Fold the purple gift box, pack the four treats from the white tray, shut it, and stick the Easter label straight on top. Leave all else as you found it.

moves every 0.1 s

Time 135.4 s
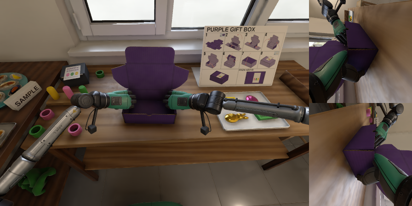C549 R521620351493573568400493496010t512535624i521559624m505561624r488560622l472561609e610550275 L469619352506573568400506502003t515462623i522445624m505444625r488443621l472442610e408590247 E497540

Rt501498500i500504500m500504500r500504500l500504500 L499512500
Rt502492500i500506501m500506501r500508500l500508500
Rm500504501l500508500
Rt502494500i500504501m500503501
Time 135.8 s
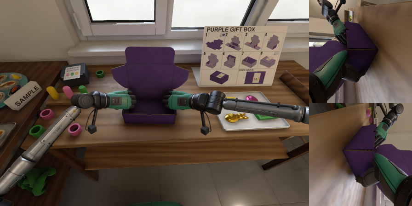C549 R521620351492573568400493496022t514528624i521565625m504566625r488567622l472569609e609550275 L469619351506573568400506502003t515462623i522445624m505444625r488443621l472442610e408590247 E497540

Rl501502500
Ri500502500
R505519502
hold
R505520503
hold
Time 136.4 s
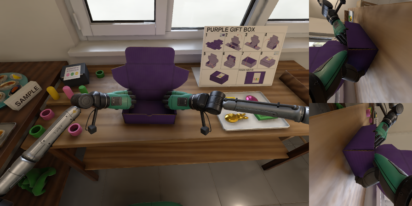C549 R521620351492573568400493496025t515527624i521567625m504567625r488568622l473570609e609550275 L469619351506573568400506502003t515462623i522445624m505444625r488443621l472442610e408590247 E497540

hold
R504514502t500497500i500503500m500504500r500503500l500503500
R504509502
R502504502
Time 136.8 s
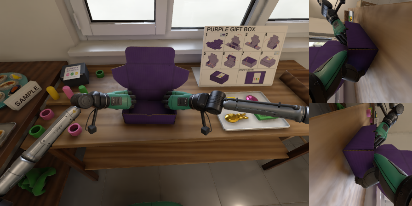C549 R521619350493573568400494496030t514524624i521570625m504570625r487571622l473572609e610549274 L469619351506573568400506503003t515462623i522445624m505444625r488443621l472442610e408590247 E497540

R501499501
R501495501
R500491501
R499493501
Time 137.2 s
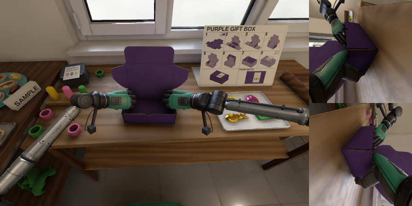C549 R521616350493570571400494495031t514524624i521570625m504571625r487571622l473572609e611551272 L469619351506573568400506503003t515462623i522445624m505444625r488443621l472443610e408590246 E497540

hold
hold
hold
R500501502
R500499502t501496500i500503500m500503500r500503500l500504500
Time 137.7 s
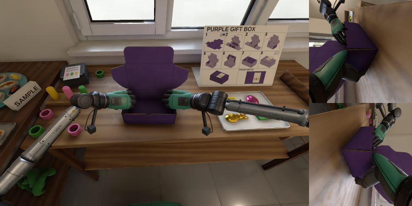C549 R521616350492569572400494495031t514524624i521570625m504571625r487571622l473573609e611551271 L469619351507573568400507503003t515462623i522444624m505444625r488443621l472443610e408590246 E497540

R499489500t501491500i500509500m500509500r500509500l500509500 L499506501
R498478497499501500500t500488500i500511500m500511500r500511500l500509500 L499501501t503473488i498512495m500508496r500503499l501503499
R499468492494506500500i500509500l500507500 L499500501t501490497i499504499m500503499r500501500l500501500
R502463488489511499500l500505500 L500499501t500501500i501500500m500499500r500499500l500499500
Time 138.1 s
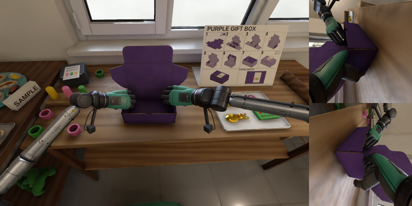C549 R521608348494571570400494498052t515513624i521581625m504581625r487581622l472582609e613548269 L469618350507574567400506503004t516463623i521444624m505444625r487443621l472443609e408590245 E497540

R510459484486514499500 L501494500i501499500r500498500l500498500
R518459482486515499500 L502487500t499501500i501498500m500498500r500497500l500497500
R527464482486515499500 L501479498t499501500i500498500m500498500r500497500l500497500
R535470483485515499500 L500474495t500505500i500494500m500493500r500494500l500494500
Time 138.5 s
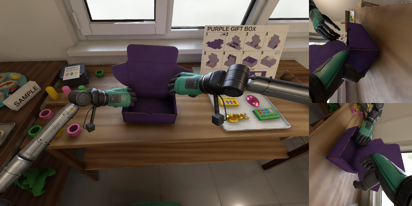C549 R528593341508583555402497519056t515511624i521582625m504582625r487582622l472585609e618541265 L469614350507573568400506503010t515466624i522442624m505441626r487440621l472439610e407589246 E497540

R542476487485515499500 L498466490t500512500i499488501m500488500r500489500l499487499
R546481490485515498500 L495459486500499499500t500518500i499482501m500486500r500489500l500484499
R548487495486515498500 L489454482500497496500t500519501i499480501m500484500r500484501l499483500
R550492499486515499500 L482455480499494492500m499487500r500487500l501487500
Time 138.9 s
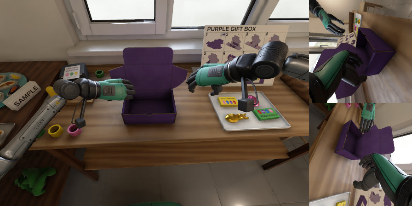C549 R546585336520592535408505539056t515511624i521582625m504582625r487583622l472585609e623536256 L467598345507572569400508501042t515483624i521424626m505426626r487427621l472423609e402586244 E497540

R552497503485515499500 L474459479499492489500t500506500i500494500r500490500l500492500
R552499505485515499500 L468463478500491488500
R552500505486515498500 L463468477500490488500l500499500
R551499505487515498500 L460473478500490487500e486495458
